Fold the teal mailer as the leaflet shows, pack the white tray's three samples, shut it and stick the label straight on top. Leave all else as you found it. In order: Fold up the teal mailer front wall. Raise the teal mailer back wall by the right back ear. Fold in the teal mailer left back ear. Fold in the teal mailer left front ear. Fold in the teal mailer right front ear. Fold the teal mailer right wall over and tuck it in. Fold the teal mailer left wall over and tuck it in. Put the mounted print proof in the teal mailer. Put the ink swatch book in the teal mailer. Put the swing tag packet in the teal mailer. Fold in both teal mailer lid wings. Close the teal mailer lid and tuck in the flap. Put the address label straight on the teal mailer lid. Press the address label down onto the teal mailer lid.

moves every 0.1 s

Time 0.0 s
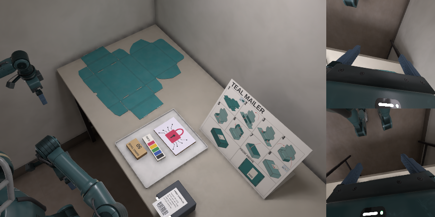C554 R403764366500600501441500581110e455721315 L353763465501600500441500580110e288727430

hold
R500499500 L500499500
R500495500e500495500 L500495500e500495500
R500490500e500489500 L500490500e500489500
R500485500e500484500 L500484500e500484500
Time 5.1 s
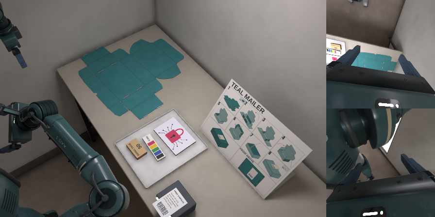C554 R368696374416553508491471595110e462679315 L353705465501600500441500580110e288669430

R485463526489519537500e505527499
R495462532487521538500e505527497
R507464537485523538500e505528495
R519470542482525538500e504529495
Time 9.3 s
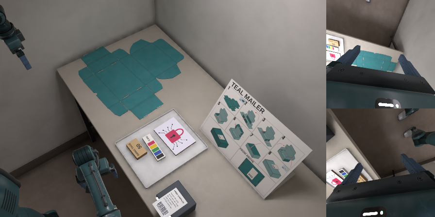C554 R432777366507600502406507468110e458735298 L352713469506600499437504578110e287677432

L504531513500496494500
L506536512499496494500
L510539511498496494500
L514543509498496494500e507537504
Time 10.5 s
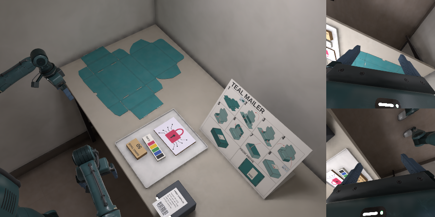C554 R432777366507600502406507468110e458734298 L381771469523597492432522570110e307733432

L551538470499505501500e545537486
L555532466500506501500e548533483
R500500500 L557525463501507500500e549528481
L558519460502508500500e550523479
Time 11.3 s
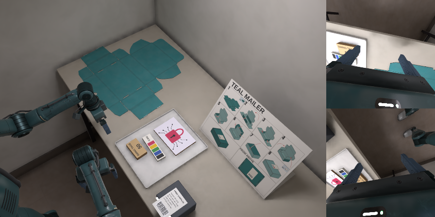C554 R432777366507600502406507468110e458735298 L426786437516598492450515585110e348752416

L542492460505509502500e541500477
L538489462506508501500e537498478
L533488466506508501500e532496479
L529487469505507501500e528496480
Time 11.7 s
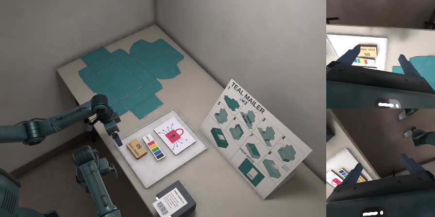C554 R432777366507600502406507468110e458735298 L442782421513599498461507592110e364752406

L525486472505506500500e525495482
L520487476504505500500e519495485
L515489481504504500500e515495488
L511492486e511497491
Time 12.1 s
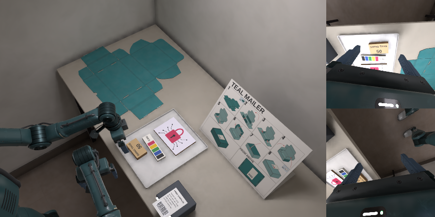C554 R432777366507600502406507468110e458735298 L450777412513599504467501594110e373749400

L507495491502501499500e507498494
L504498496501501500500
hold
hold
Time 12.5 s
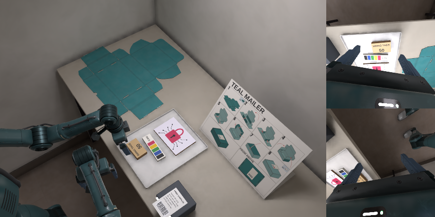C554 R432777366507600502406507468110e458735298 L451776410513599505468500595110e375749398

hold
hold
B504503503
B511508507
B519513513
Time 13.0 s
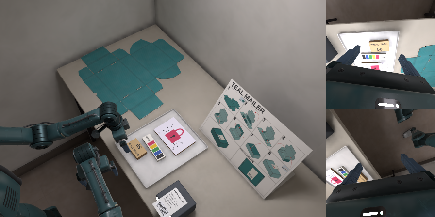C554 R432777368507600503406508467110e459735301 L451776413513599505467499594110e375749401

B526519518
B532524523
B538528527
B543532530
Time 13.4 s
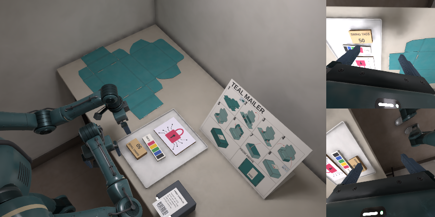C554 R433777388507600503408507461110e464735323 L449776435512599506461500592110e374749417

B548535533
B550538535
B552539537
B552540537
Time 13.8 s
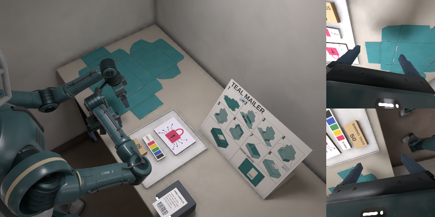C554 R433777426506600503413507451110e470735359 L443776474512599507451500587110e370749444

B551539537
B550538535
B547535533
B543532531
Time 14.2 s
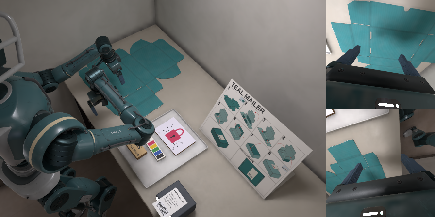C554 R428777459506600504419507442110e472735397 L433776507511599508442500581110e364749470

B538528528
B533524523
B526519518
B519514513
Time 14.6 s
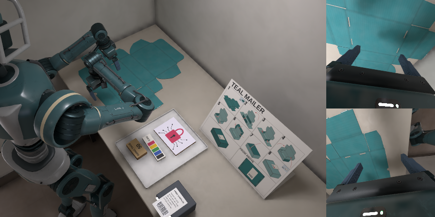C554 R423777479506600504423507437110e471735422 L426776527510599508437500578110e358749488

B511508508
hold
L500499499
hold
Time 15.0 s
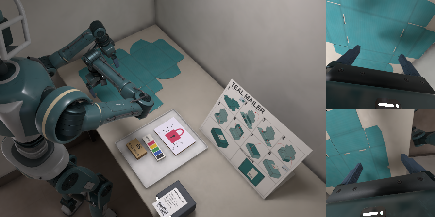C554 R423777481506600505423507436110e471735427 L425776529510599509436500577110e357749491

hold
hold
R495514498499501501460 L501518502499500501490
R490528496499502502460 L502535505
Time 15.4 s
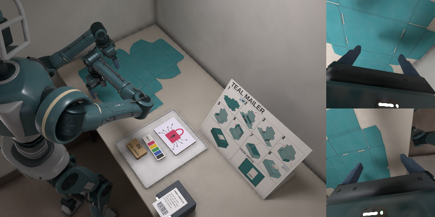C554 R421781480505600504423506437103e470735426 L425781530509599508436500577102e357749491

R488537496499502502460 L502546506498499502500
R487538496499502502460 L502545507498499502500
R487539495498502503460 L502541505
R487537496498502503460 L502535504499500501500
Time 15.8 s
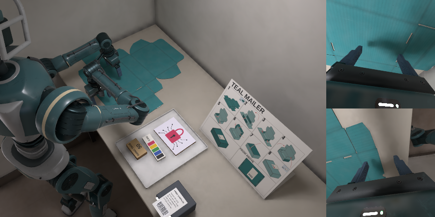C554 R416797479501600501421502439067e466742424 L425799533507600506435500576100e358750490

R491530497499502502460 L501527502
R496523499500501501460 L501519501
R499518500500501500460 L500516500
R501514501500500500460 L500515500
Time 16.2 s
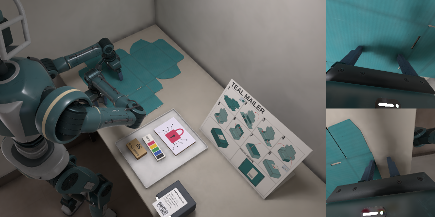C554 R414806478501600500420501441032e463746422 L426806533507600505435500576100e359749489

R501509501500500500464 L500511500
hold
hold
R494507495498499502500
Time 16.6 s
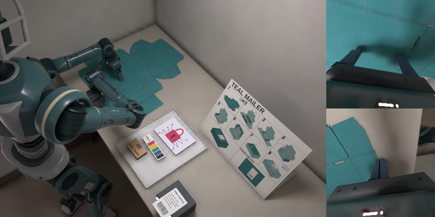C554 R416806480502600503419503441000e463746423 L426806533506600505436500576100e360749489

hold
hold
R494494495
R494485495
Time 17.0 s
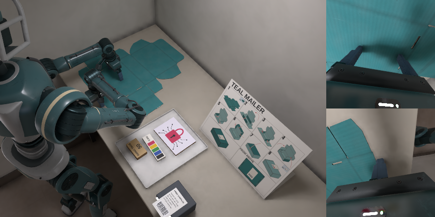C554 R414805478501600501420501440000e463746422 L426806533506600505436500576100e360749489

R498489499
R499503500
R500514501
R501516502
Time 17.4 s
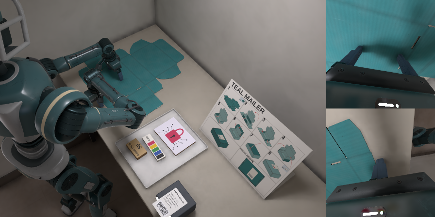C554 R414806478500600501420501440000e463747422 L426806533506600505436500576100e360749489

R501511501
R501504501
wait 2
R505502504
R509500507
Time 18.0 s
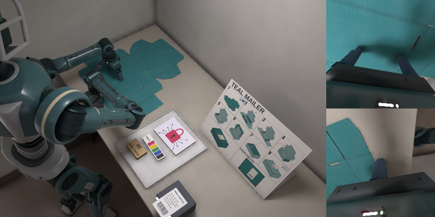C554 R414807478500600500420500440000e462747422 L426806533506600505436500576100e360749489

R510500508
R505501505
hold
R503500504
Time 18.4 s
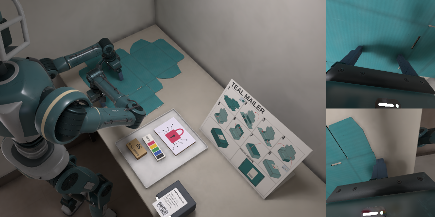C554 R416807479500600500420500440000e463746423 L426806533507600506435500576100e360749489

R503499504503500501500
R503498504506500503500
R502498503510501506500
R503498504514500506500
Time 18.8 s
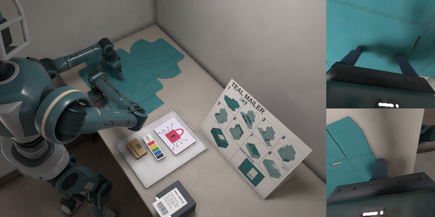C554 R416807480495600507420500440000e465747419 L426806533507600506435500576100e360749489

R503498504514496499500
R504499504514493489500
R505498504515495482500
R505496504517498479500
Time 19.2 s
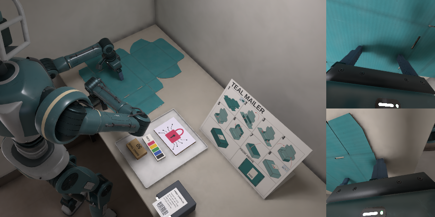C554 R416806480505596527426521437000e467748414 L426806534507600506435500576100e360749489

R505494505517499480500 L497511498499500501500
R505490505515500483500
R505486506508504490500
R506483507501507496500e497496511
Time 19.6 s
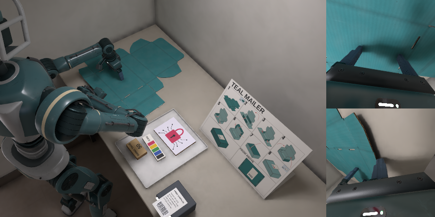C554 R418803481525586544433548443000e464750415 L426806534507600506435500576100e360749489

R509482510496506501500
R512484512493502505500
R514487512492500508500
R516488513492499509500
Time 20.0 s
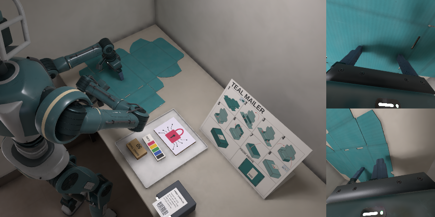C554 R422796485523591535428540444000e467746419 L427806534507600506435500576100e360749489

R517491515493499509500
R519495516495499509500
R519499516496499510500
R519502516497499510500
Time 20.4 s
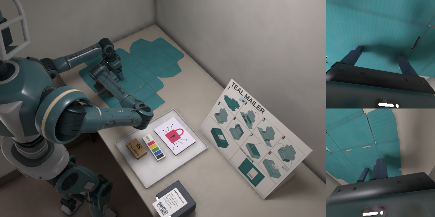C554 R429793490512595528425528440000e471742419 L427806534507600506435500576100e360749489

R517505515497499509500
R515508513495499508500
R512510511495499507500
R509511509496500506500
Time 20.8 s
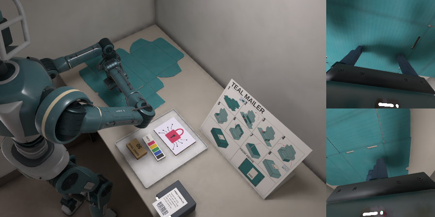C554 R437796497499598522423513438000e472740419 L427806534507600506435500576100e360749489

R506507506497500504500
hold
hold
hold
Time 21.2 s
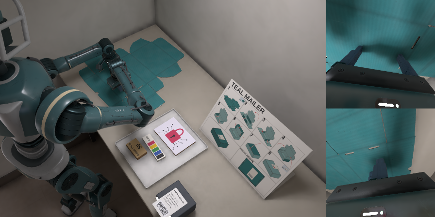C554 R438798498495598519423509437000e471740420 L427806534507600506435500576100e360749489

hold
hold
R501502500
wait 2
R500501501
hold
R498501499
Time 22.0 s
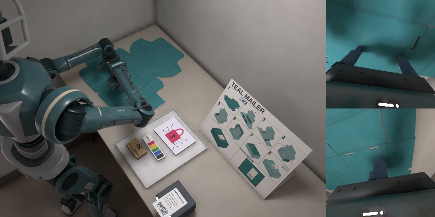C554 R438798498495598519423509437000e471740420 L427806534507600506435500576100e360749489

R487501489497500499500
R475502477494501498500
R467501471492501498500e493505503
R465501469491501498500e491505505
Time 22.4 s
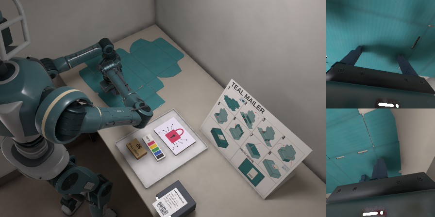C554 R429798490498599513422506438000e470742420 L427806534507600506435500576100e360749489

R464502469490501498500
R466505470491501498500
R480513482494501499500
R494522495
